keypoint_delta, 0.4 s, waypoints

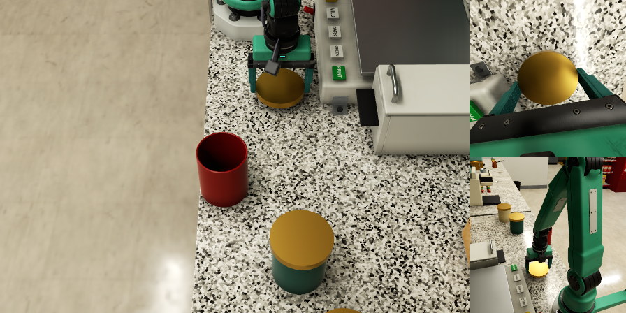R 65 956 905, 0 100 0, -100 0 3, 101. Camera 989, -2 80 60, 100 3 0

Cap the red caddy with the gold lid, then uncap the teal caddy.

R452407404486500500512500500
